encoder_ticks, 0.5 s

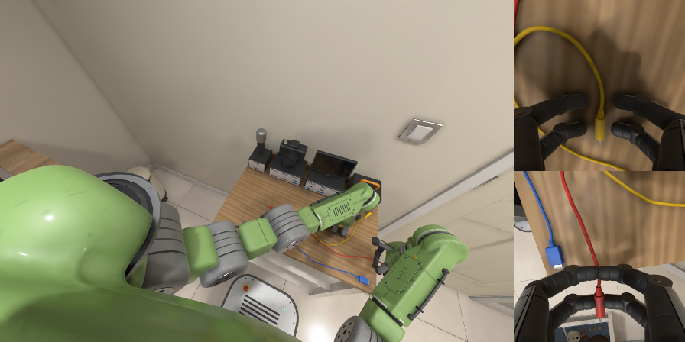R joints 23 -27 57 82 120 148 105, 392 -329 50, 0 1 -100, 99 -14 0, 0, tips 19 -6 129, 18 5 129, -18 10 128, -18 -11 128. L joints -41 31 32 23 148 104 14, 500 -170 -2, 0 0 -100, 100 9 0, 27, tips 19 22 131, 18 -21 130, -18 -22 131, -18 22 131. Torso joints 749. Base. Camera 101 29 749, 56 26 -79, 42 -91 0
2308,1745,2699,2981,3415,3732,3241,0,19,-6,129,18,5,129,-18,10,128,-18,-11,128,1579,2403,2409,2311,3728,3227,2206,27,19,22,131,18,-21,130,-18,-22,131,-18,22,131,749,0,0,2048

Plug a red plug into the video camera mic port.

2308,1745,2699,2980,3414,3732,3240,0,18,19,107,18,-29,94,-18,-25,96,-18,24,96,1579,2404,2407,2310,3728,3226,2207,27,19,21,130,18,-22,130,-18,-23,132,-18,22,132,749,0,0,2048
